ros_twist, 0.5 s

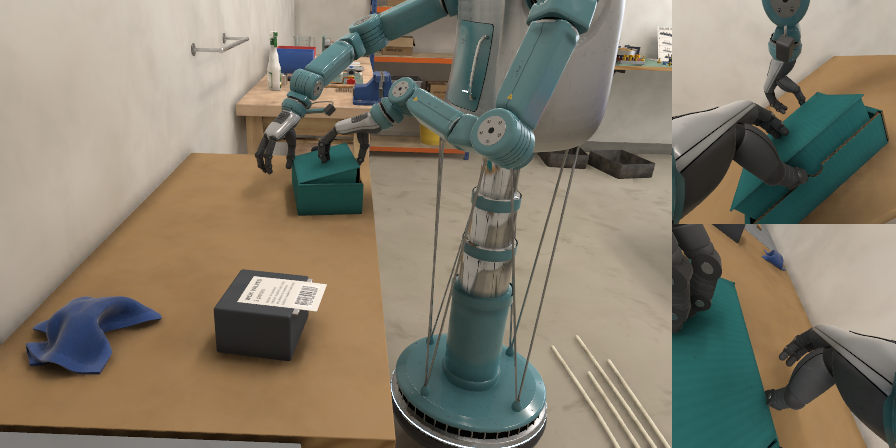R 566 -61 918, 4 3 -100, 77 64 5, 53, tips 15 13 124, 21 81 125, 4 81 125. L 414 3 950, 19 -17 -97, -96 15 -22, 62, tips 16 -8 125, 21 -82 125, 4 -89 125. Base. Camera 614 1260 1331, -14 -91 -40, -99 14 2

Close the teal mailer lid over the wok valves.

right_twist: {linear: {x: 0.005, y: -0.029, z: 0.050}, angular: {x: 0.00, y: 0.00, z: 0.00}}
right_gripper: {position: 0.063}
right_thumb: {thumb_x: 0.000, thumb_y: -0.009, thumb_z: 0.000}
right_index: {index_x: 0.000, index_y: 0.010, index_z: 0.000}
right_middle: {middle_x: 0.000, middle_y: 0.010, middle_z: 0.000}
left_twist: {linear: {x: -0.034, y: 0.006, z: 0.027}, angular: {x: 0.18, y: 0.43, z: -0.06}}
left_gripper: {position: 0.067}
left_thumb: {thumb_x: -0.002, thumb_y: 0.021, thumb_z: 0.000}
left_index: {index_x: -0.001, index_y: -0.019, index_z: 0.000}
left_middle: {middle_x: 0.000, middle_y: -0.011, middle_z: 0.000}
cmd_vel: {linear: {x: 0.000, y: 0.000}, angular: {z: 0.000}}
